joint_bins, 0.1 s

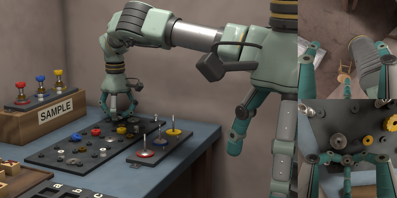R joints 113 57 101 63 40 82 54, 125 -794 18, 0 0 -100, 98 -20 0, 28, tips 0 -22 132, 20 11 132, -19 11 132. L joints 116 25 -86 98 -108 125 -58, 444 86 258, 0 0 -100, 0 -100 0, 142, tips 0 82 147, 71 -41 147, -71 -41 147. Torso joints 254. Base. Camera 826 362 468, -56 -78 -28, -81 59 -2

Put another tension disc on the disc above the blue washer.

135 124 119 131 124 134 123 24 128 128 128 127 127 128 129 127 128 128 128 128 128 128 128 128 255 128 128 128 128 128 128 128 128 128 128 128 128 128
